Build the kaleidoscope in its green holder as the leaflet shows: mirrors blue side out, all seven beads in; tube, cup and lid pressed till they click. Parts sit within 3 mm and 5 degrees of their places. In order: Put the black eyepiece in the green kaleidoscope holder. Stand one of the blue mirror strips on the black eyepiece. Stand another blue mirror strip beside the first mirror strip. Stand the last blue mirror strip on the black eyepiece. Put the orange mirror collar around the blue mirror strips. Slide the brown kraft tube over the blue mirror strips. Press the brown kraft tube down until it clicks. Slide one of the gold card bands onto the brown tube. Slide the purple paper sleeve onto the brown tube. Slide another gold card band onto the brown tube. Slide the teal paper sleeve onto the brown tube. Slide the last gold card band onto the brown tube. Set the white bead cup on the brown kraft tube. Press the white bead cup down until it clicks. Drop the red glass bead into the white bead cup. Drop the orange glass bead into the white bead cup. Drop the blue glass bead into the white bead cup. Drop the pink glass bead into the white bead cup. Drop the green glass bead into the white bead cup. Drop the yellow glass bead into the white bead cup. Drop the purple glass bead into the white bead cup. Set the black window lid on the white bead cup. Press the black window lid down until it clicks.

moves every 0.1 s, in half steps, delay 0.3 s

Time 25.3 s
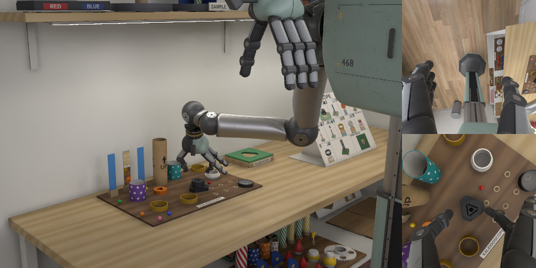C516 R491644657504594534599500487061t500460645i523601631m500539646r477601631e571596611 L526531451500600500448500586126t500576645i523426647m500426647r477426647e598450428

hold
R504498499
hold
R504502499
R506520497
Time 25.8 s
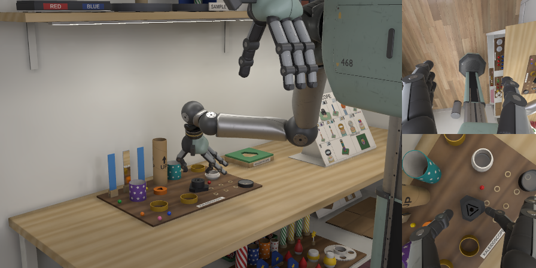C516 R490644657504594534599500487061t500460645i523601631m500539646r477601631e571596611 L526531451500600500448500586126t500576645i523426647m500426647r477426647e598450428

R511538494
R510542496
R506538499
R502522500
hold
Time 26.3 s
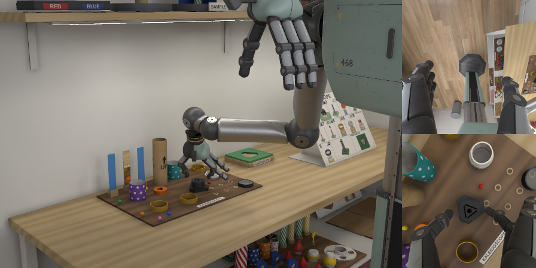C516 R492650657505594534599500487061t500460645i523601631m500539646r477601631e572597609 L526531451500600500448500586126t500576645i523426647m500426647r477426647e598450428

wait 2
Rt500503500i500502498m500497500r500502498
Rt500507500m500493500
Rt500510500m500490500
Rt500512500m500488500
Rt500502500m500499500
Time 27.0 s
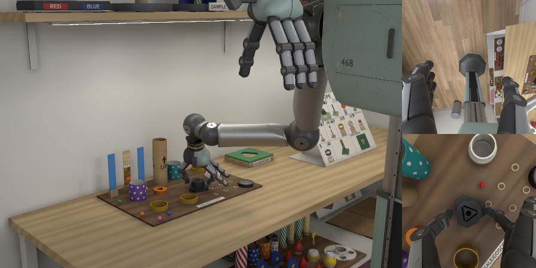C516 R492654656505594534599500487059t500461645i523601631m500538646r477601631e571598606 L526531451500600500448500586126t500576645i523426647m500426647r477426647e598450428

Rt500503499i500501499m500494499r500501499
R504498499t500508498i500498501m500487497r500498501
Rt500513497i500495504m500480495r500495504
Ri500494505m500482495r500494505
Rt500515496i500495504m500481494r500495504
R502484502i500497502m500481494r500497502
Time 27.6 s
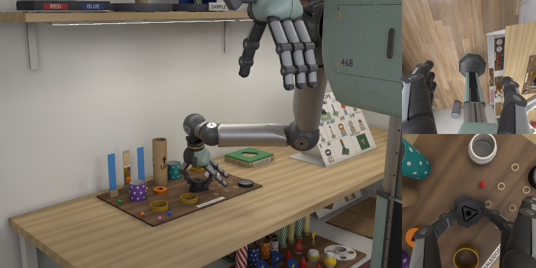C516 R492654656505594534599500487043t500468645i523597634m500529646r477597634e571598606 L526531451500600500448500586126t500576645i523426647m500426647r477426647e598450428

R503460508502498502500i500497502r500497502
R506446536506490501500t500514497m500480494
R506444576512482502500i500497502r500497502
R514452603517478503500
R530462613514478502500
